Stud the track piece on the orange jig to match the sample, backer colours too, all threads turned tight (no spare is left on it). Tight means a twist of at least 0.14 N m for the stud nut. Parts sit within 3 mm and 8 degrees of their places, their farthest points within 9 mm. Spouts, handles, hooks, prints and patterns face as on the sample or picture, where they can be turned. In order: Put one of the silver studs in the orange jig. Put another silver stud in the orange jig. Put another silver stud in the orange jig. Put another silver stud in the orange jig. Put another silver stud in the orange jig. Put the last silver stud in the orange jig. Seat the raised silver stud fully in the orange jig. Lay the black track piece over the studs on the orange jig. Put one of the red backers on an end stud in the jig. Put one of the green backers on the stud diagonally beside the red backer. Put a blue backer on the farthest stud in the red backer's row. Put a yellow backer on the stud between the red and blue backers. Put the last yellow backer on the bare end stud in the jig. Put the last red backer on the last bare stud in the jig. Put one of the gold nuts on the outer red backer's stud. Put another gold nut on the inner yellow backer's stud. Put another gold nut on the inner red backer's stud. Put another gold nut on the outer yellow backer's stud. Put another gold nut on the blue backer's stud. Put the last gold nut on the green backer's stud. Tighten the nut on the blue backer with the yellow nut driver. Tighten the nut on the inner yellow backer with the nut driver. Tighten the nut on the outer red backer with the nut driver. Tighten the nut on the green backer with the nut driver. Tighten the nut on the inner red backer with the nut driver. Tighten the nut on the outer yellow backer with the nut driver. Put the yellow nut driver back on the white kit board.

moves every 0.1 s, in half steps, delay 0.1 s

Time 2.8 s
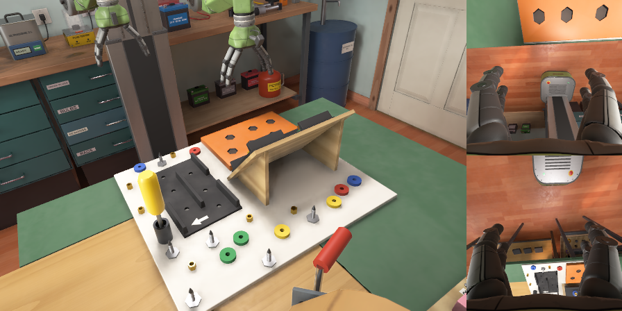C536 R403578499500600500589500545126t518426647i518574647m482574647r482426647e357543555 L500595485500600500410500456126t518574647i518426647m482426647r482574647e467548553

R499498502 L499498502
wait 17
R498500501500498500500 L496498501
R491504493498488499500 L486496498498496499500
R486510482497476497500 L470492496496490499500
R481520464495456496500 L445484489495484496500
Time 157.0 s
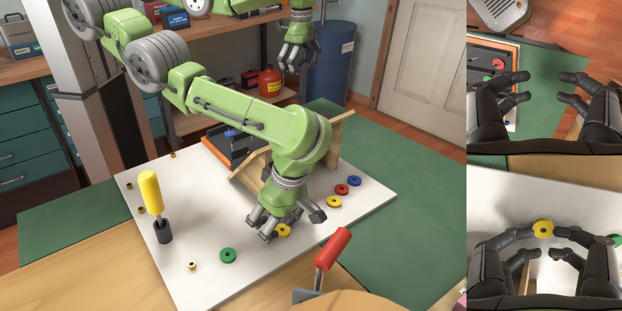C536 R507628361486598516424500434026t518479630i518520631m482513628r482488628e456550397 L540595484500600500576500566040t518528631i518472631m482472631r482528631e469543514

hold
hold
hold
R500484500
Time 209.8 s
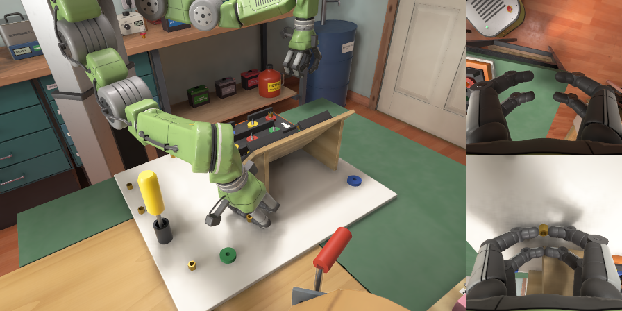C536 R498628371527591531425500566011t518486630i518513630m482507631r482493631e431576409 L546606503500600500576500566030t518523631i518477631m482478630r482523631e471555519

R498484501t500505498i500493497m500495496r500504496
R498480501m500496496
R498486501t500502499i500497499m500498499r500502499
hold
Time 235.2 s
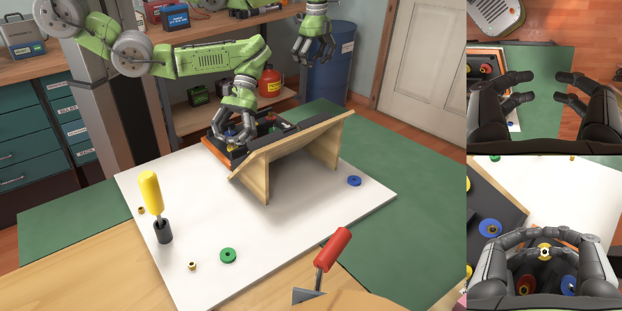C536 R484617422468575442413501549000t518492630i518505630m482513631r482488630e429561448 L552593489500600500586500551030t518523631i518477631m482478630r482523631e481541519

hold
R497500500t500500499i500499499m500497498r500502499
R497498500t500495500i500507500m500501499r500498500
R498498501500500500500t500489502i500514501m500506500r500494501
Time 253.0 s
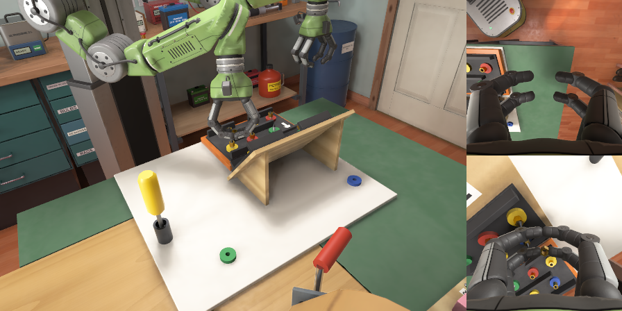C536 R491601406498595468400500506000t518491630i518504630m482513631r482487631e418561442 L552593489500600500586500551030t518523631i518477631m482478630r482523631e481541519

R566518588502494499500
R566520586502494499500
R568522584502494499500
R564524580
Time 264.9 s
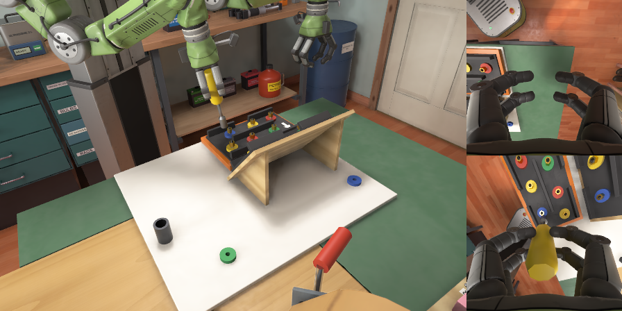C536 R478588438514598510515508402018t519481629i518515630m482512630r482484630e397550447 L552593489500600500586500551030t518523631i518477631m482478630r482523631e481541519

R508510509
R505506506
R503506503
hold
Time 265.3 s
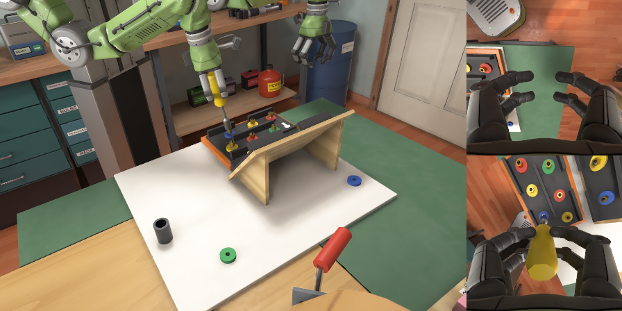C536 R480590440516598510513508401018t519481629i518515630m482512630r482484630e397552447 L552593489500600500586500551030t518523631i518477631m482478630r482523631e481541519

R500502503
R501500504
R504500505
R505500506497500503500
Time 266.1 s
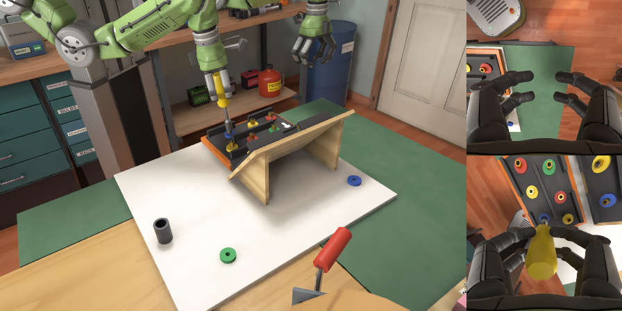C536 R482592442511599507513505401018t519481630i518515630m482512630r482484630e402552445 L552593489500600500586500551030t518523631i518477631m482478630r482523631e481541519

R509500508492500512500
R502498506
hold
hold
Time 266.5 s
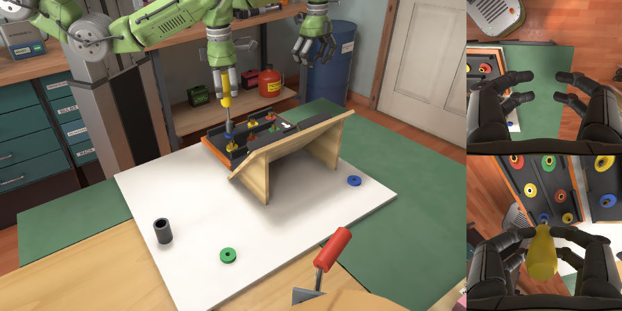C536 R485592443501600501513500401018t519481630i518515630m482512630r482484630e409549445 L552593489500600500586500551030t518523631i518477631m482478630r482523631e481541519

hold
R499502498502506499500t500505498i501484489r501516490
R499504498500514497500
R498506501499530498500
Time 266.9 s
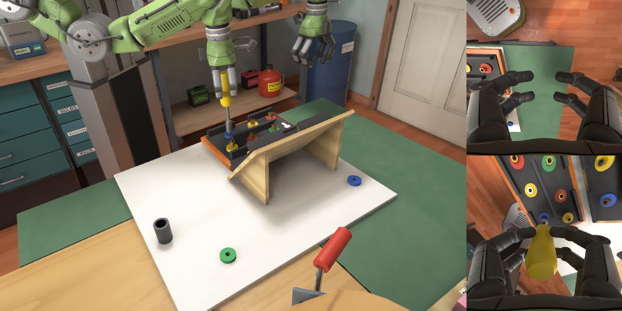C536 R484592443502600501511501401018t519481630i518515630m482512630r482484630e409549445 L552593489500600500586500551030t518523631i518477631m482478630r482523631e481541519

R497506503500548500500
R497506503500576500500
R497506503500598500500m501493497r501516490
R497504503500608500500
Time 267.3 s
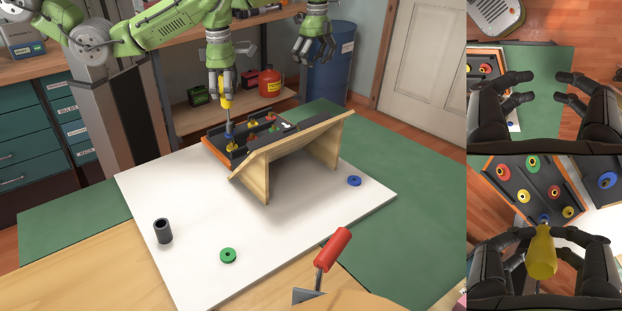C536 R484594443502600500476500403018t519482630i518515630m482512630r482484630e409552445 L552593489500600500586500551030t518523631i518477631m482478630r482523631e481541519

R498500504500610500500e506510501
R498500504500610500500e506498501
R500500503500610500500e503496500
R500500503500610500500e506496501
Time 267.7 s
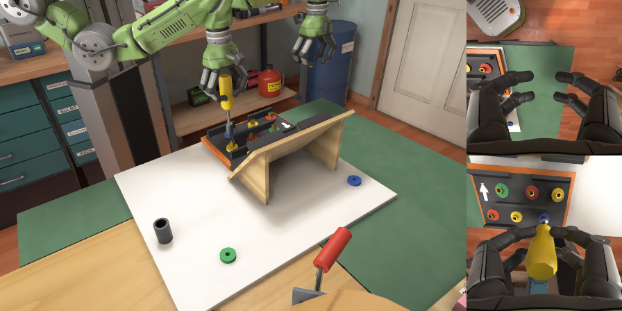C536 R484594444502600498414501449018t519482630i518515630m482512630r482484630e410554445 L552593489500600500586500551030t518523631i518477631m482478630r482523631e481541519

R500500503500612500500e506496501
R500500503500610500500e506496501
R501500502500610500500e507496499 Le502508499
R500500500500612500500e507496499
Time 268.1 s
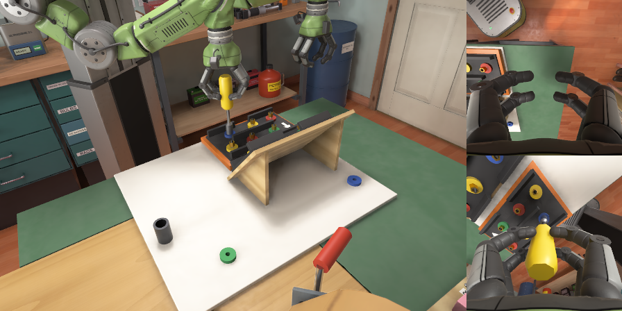C536 R485594444500600498404501526018t519482630i518515630m482512630r482484630e411553445 L552593489500600500586500551030t518523631i518477631m482478630r482523631e481540519

R500500500500610500500e507496499
R500498500500610500500e507496499
R500498500500610500500e506492501 Le502500499
R500500497500610500500e504496499
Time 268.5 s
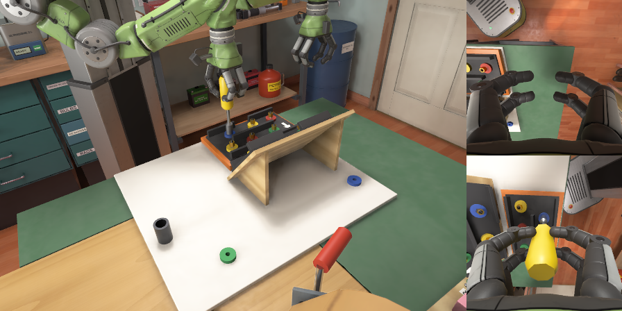C536 R485594444499600499452501588018t519482630i518515630m482512630r482484630e412553445 L552593489500600500586500551030t518523631i518477631m482478630r482523631e481541519

R500500497500612500500e504500499
R499498498500612500500e504502499
R499498498500610500500e502500499
R499500498500610500500e502502499
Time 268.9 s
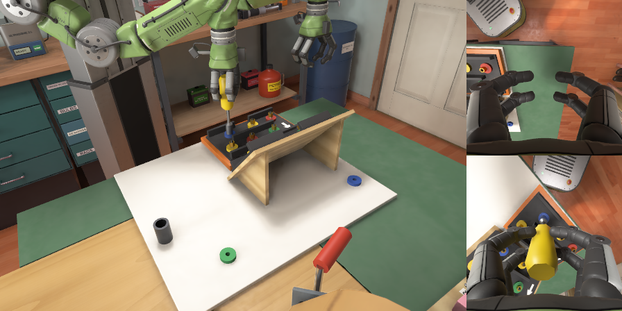C536 R485594444498600500530501595018t519482630i518515630m482512630r482484630e412552445 L552593489500600500586500551030t518523631i518477631m482478630r482523631e481542519

R499500498500612500500e500502500
R496498498500612500500e497502500
R496498498500610500500e497502500
R496500498502610499500i501484490m501493497r501516490e497504500
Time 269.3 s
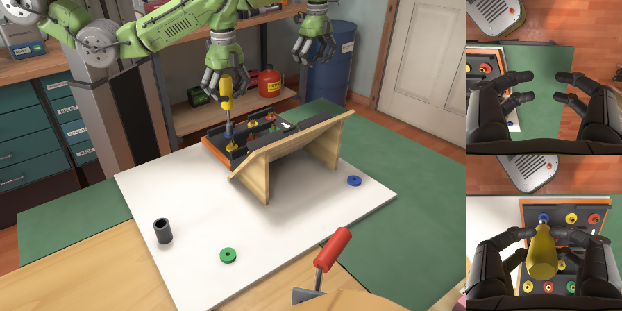C536 R485594444499600501590501544018t519482630i518515630m482512630r482484630e412553445 L552593489500600500586500551030t518523631i518477631m482478630r482523631e481542519

R497500500502610499500i501484490m501493496r501516489
R496498501500602500500i501484490m501493497r501516490e497508500
R496498501500590500500i501484490m501493497r501516490
R497500500500568500500i501484490m501493497r501516490
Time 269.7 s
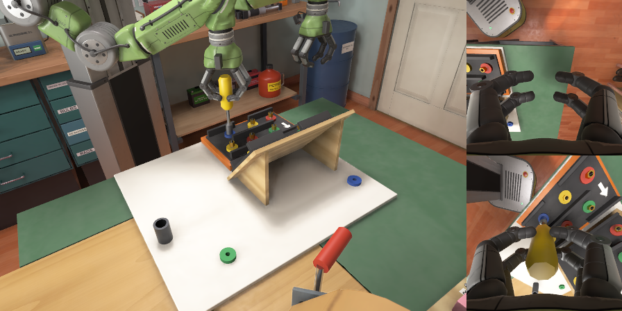C536 R485594443500600502595500469018t519482630i518515630m482512630r482484630e411554445 L552593489500600500586500551030t518523631i518477631m482478630r482523631e481542519

R497500500502548499500i501484490m501493497r501516490
R497498500502524499500i501484490m501493496r501516490
R497498500500508500500i501484490m501493496r501516490
Ri501484490m501493496r501516490
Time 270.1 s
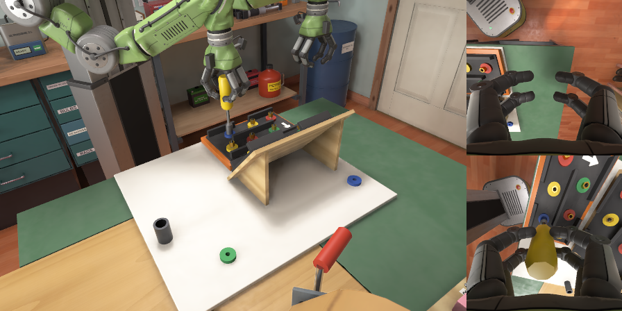C536 R485594443501600502577500436018t519482630i518515630m482512630r482484630e411556445 L552593489500600500586500551030t518523631i518477631m482478630r482523631e481542519

Ri501484490m501493496r501516490
R498500501t500503499i501488493m501495498r501513493
R498498501t500501499i500496498m500498499r500505498
R498498501500498500500t500499500i500501500m500501500r500499500
R498498501500496500500t500498500
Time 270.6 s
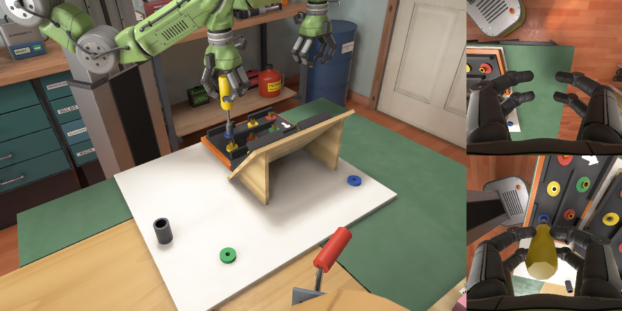C536 R485594443501600502577501436018t519482630i518516630m482512631r482485630e411556445 L552593489500600500586500551030t518523631i518477631m482478630r482523631e481542519

R500498503498494501500t500497500i500502500m500502500r500497500
R498498504497484500500t500497500i500503500m500503500r500497500
R498498504497470500500t500497500i500504500m500504500r500496500
R497500503498446501500t500499500m500504500
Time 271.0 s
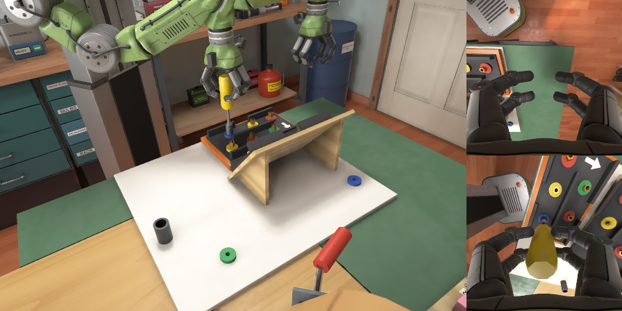C536 R485594444501600501582500443024t519478630i518518630m482514631r482482630e412556445 L552593489500600500586500551030t518523631i518477631m482478630r482523631e481542519

R497500503498422501500m500503500
R497500503500404500500
R498500501500394500500m500503500
R497500500500388500500m500503500
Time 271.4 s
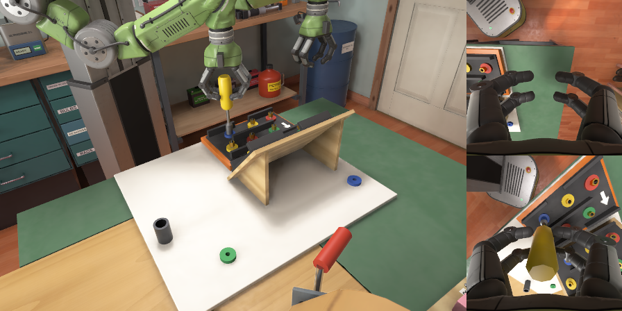C536 R485594444500600500600500499027t519478630i518520630m482517631r482479630e411553445 L552593489500600500586500551030t518523631i518477631m482478630r482523631e481542519

R497500500502386499500t500501500m500503500
R497500500502388499500
R498500501499388498500t499501500
R498500501499388498500
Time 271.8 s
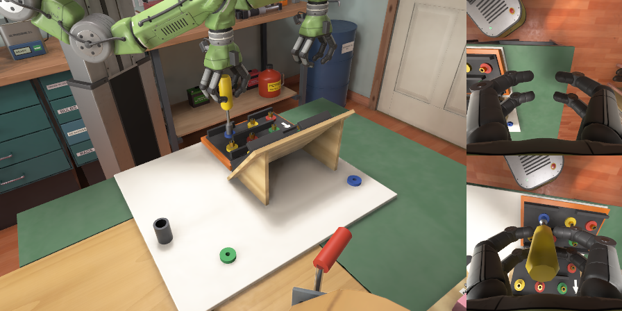C536 R485594444500600500569500572026t519478630i518521630m482520631r482479630e410549445 L552593489500600500586500551030t518523631i518477631m482478630r482523631e481542519

R498500501500388500500e500494500
R497500500500386500500
R499500498500386500500e503504500 Le502498499
R499498498500388500500
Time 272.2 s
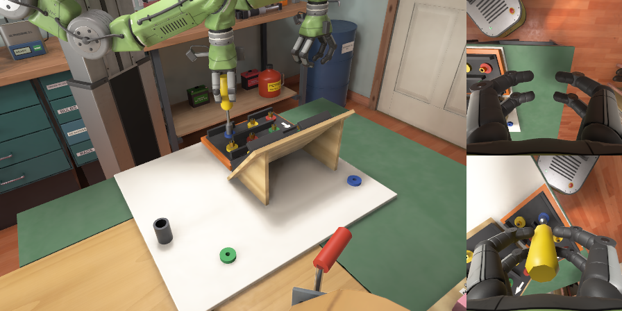C536 R485595444500600500494500600026t518479630i518521630m482521631r482479630e409547445 L552593489500600500586500551030t518523631i518477631m482478630r482523631e481542519

R498498501500388500500e503502500 Le500498500
R498500501500388500500e500504500 Le500496500
R497500500500388500500
R497498500500386500500
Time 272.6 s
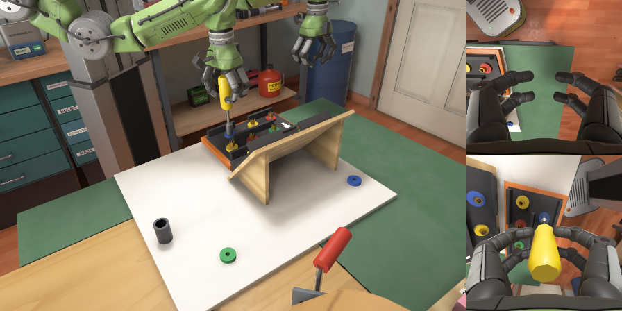C536 R485595444500600500423500564026t518479630i518521630m482521631r482479630e410548445 L552593489500600500586500551030t518523631i518477631m482478630r482523631e481541519

R497500500500386500500
R498500501502388499500
R498500501502388499500
R497500500500388500500
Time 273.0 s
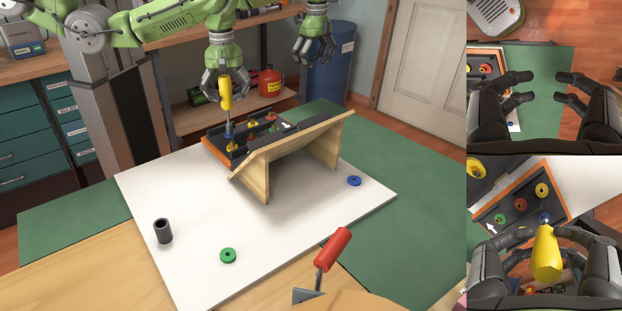C536 R485595444500600500401500488026t518479630i518521630m482521631r482479630e409544445 L552593489500600500586500551030t518523631i518477631m482478630r482523631e481541519

R497500500499386498500
R498500501500386497500
R497500503500388500500
R497500500500394500500
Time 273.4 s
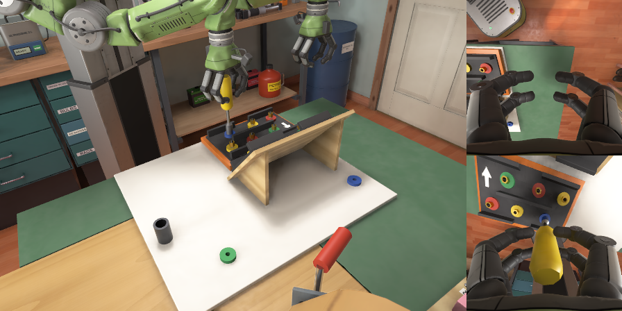C536 R485595444500600500442500419026t518479630i518521630m482521631r482479630e408543445 L552593489500600500586500551030t518523631i518477631m482478630r482523631e481541519

R497500500500400500500
R497500500500420500500
R498498501500444500500
R498498501500470500500
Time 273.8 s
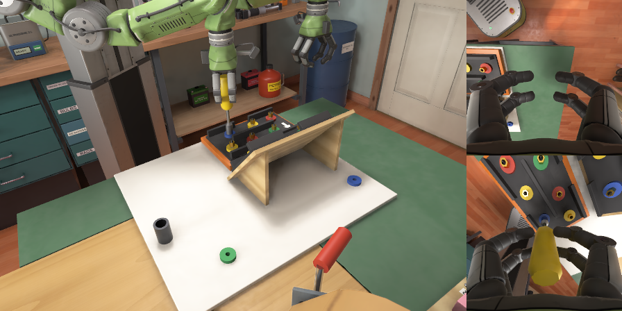C536 R485595444500600500502500400026t518479630i518521630m482521631r482479630e408543445 L552593489500600500586500551030t518523631i518477631m482478630r482523631e481541519

hold
hold
R497500500t500503500i500498500m500497500r500502500e502510499 Le502498499
R497502500t500505500i500495500m500495500r500505500e503512500
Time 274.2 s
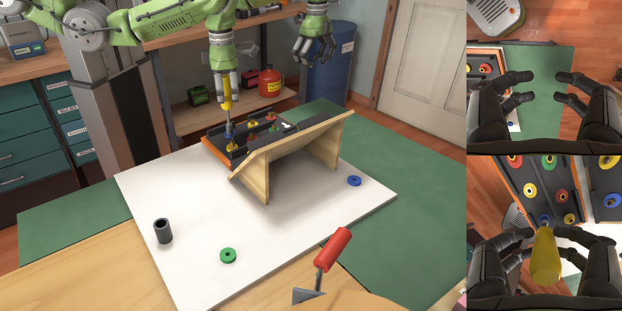C536 R485595444500600500511500401026t518479630i518521630m482521631r482479630e409543445 L552593489500600500586500551030t518523631i518477631m482478630r482523631e481541519

Rm500495500e503508500
R498500501500502500500t500503500i500495500m500495500r500505500
R498500501500512500500t500503500i500495500m500495499r500505500
R497500500500526500500t500498500i500500501m500499499r500500501
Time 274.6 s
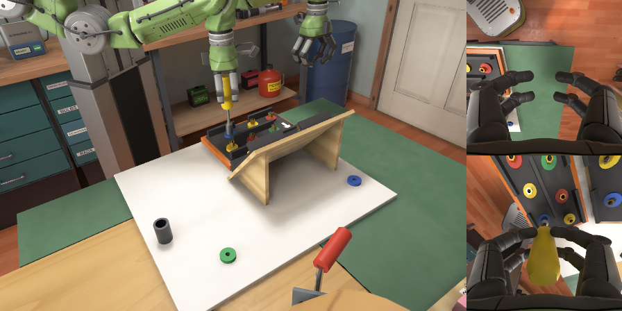C536 R485595444500600500509500400016t518483630i518516630m482516631r482484631e409544445 L552593489500600500586500551030t518523631i518477631m482478630r482523631e481541519

R497500500500546500500t500504497i500492496m500491495r500508496
R498500501500568500500t500509494i500484490m500483490r500517490
R500498500500586500500t500514491i500478484m500478485r500522484
R498498501500598500500i500478485m500478486r500522485
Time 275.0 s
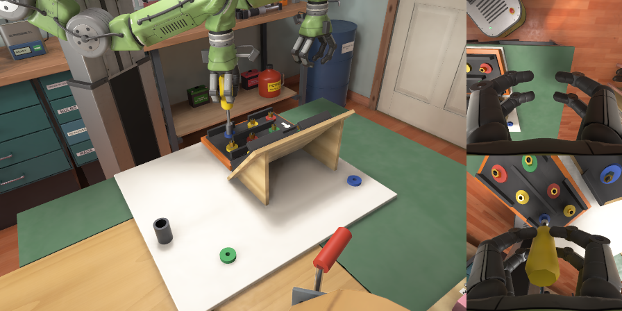C536 R485595444500600500471500404016t518483630i518515631m482515630r482484631e409546445 L552593489500600500586500551030t518523631i518477631m482478630r482523631e481541519

R498498501499604498500
R497498500499606498500
R497498500500606500500
R498498501500606500500
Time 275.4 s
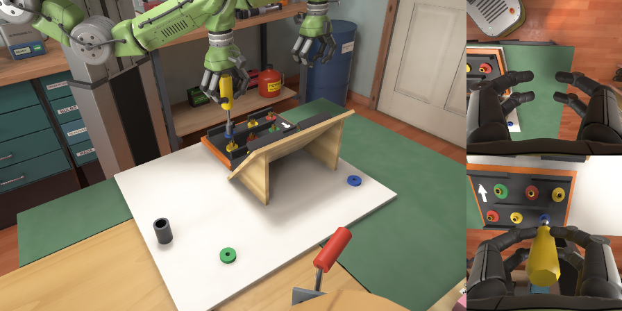C536 R485595444500600500413500450016t518483630i518515631m482515630r482485631e410551445 L552593489500600500586500551030t518523631i518477631m482478630r482523631e481541519

R498498501500606500500
R498498501500606500500
R498498501500606500500e504504499
R498498501500606500500e502496499
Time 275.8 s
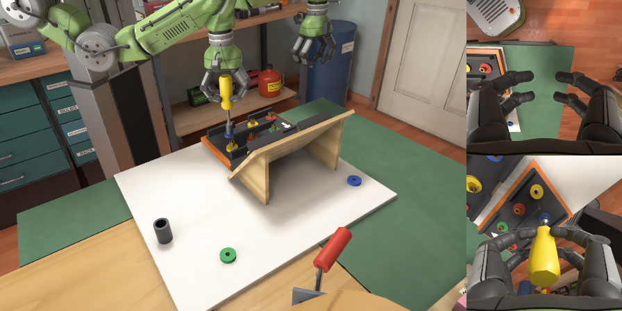C536 R485595444500600500403500525016t518483630i518516631m482515630r482485631e411555445 L552593489500600500586500551030t518523631i518477631m482478630r482523631e481541519

R498498501500606500500e502496499
R498500501502606499500e503500500
R498498501502606499500e500498500
R497498500500606500500
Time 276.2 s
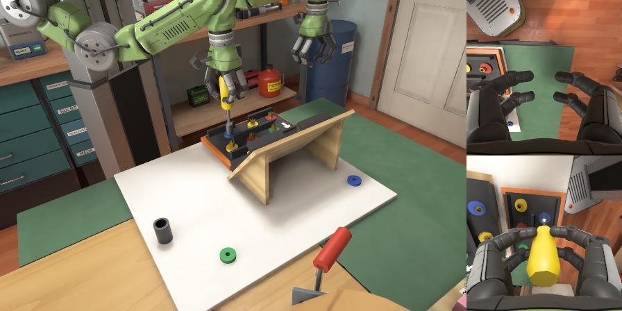C536 R485595444500600500448500585016t518483630i518516631m482515631r482485631e411555445 L552593489500600500586500551030t518523631i518477631m482478630r482523631e481541519

R498498501500606500500e503506500
R498498501500606500500e502502499
R498498501502606499500e500498500
R498498501502606499500e500500500
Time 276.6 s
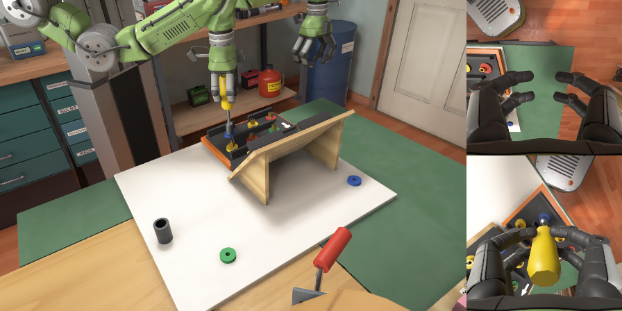C536 R485595444500600500522500598016t518483630i518516631m482515631r482485631e411555445 L552593489500600500586500551030t518523631i518477631m482478630r482523631e481540519

R497498500500606500500e500500500
R497498500500606500500e500500500
R498498501500608500500e500498500
R498498501500608500500t501513493i500477484r500522485e500500500
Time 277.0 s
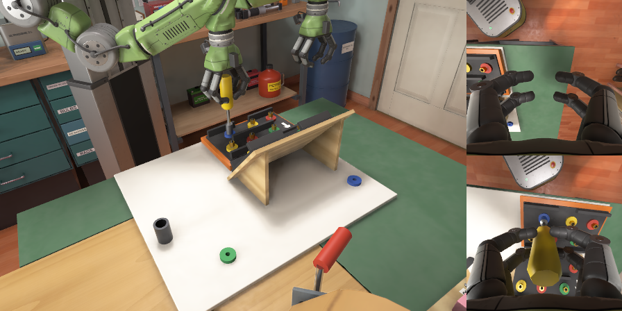C536 R485595444500600500584500555016t518483630i518516631m482515631r482485631e411555445 L552593489500600500586500551030t518523631i518477631m482478630r482523631e481540520

R498498501500606500500e500500500
R498498501502606499500e500500500
R498498501502606499500
R498498501500604500500t499510494i500478484m500480487r500522485
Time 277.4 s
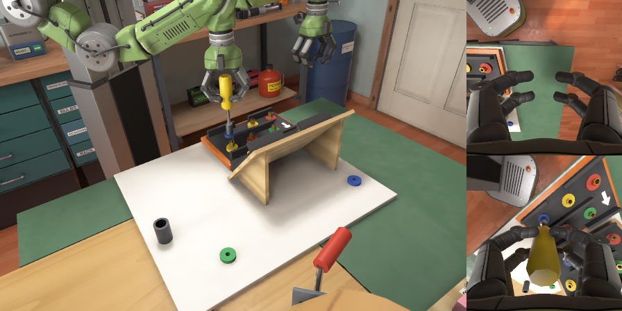C536 R485595444500600500598500480013t520486629i518515631m482514630r482484631e411555445 L552593489500600500586500551030t518523631i518477631m482478630r482523631e481540520

R498498501500596500500
R498498501500586500500t499509494i500480485m500481488r500521486e503512500
R498500501502566499500t499508495m500482489r500520487
R498498501502546499500i500481486
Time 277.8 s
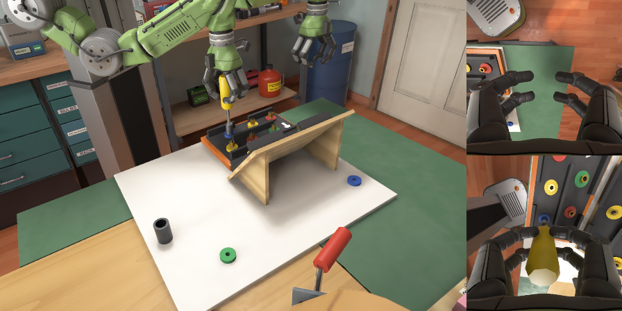C536 R485595444500600500565500424013t519486630i518515631m482515630r482484631e412558445 L552593489500600500586500551030t518523631i518477631m482478630r482523631e481540520

R497498500500524500500m500483490r500519487
Rt499506496i500483488m500485492r500517489
Rt499504497i500487490m500489494r500514491
hold
